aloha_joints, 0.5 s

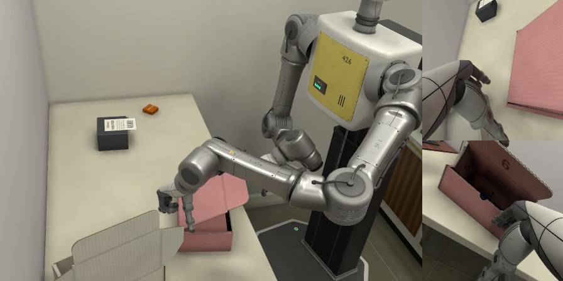R joints 6 3 -69 113 -44 -103 72, 402 23 46, 20 -6 -98, 95 -25 21, 104, tips 9 -10 133, 25 111 135, 7 111 136, -11 113 131. L joints 63 41 -62 91 78 -65 -17, 691 112 136, 0 20 -98, -29 94 19, 74, tips 9 10 133, 16 -113 134, 7 -47 80, -11 -44 71. Torso joints 777. Base. Camera 1072 908 1037, -41 -70 -58, -89 46 7
[1.094, 0.721, -1.076, 1.584, 1.354, -1.132, -0.293, 0.72, 0.009, 0.010, 0.133, 0.016, -0.113, 0.134, 0.007, -0.047, 0.080, -0.011, -0.044, 0.071, 0.104, 0.054, -1.206, 1.966, -0.770, -1.789, 1.255, 1.00, 0.009, -0.010, 0.133, 0.025, 0.111, 0.135, 0.007, 0.111, 0.136, -0.011, 0.113, 0.131, 0.777, 0.000, 0.000, 0.000]

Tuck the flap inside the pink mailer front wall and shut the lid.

[1.094, 0.721, -1.076, 1.583, 1.354, -1.132, -0.293, 0.71, 0.009, 0.010, 0.133, 0.017, -0.113, 0.134, 0.007, -0.047, 0.080, -0.011, -0.044, 0.071, 0.131, 0.174, -1.169, 2.059, -0.662, -1.702, 1.186, 1.00, 0.009, -0.010, 0.133, 0.024, 0.113, 0.135, 0.007, 0.113, 0.135, -0.011, 0.113, 0.131, 0.777, 0.000, 0.000, 0.000]
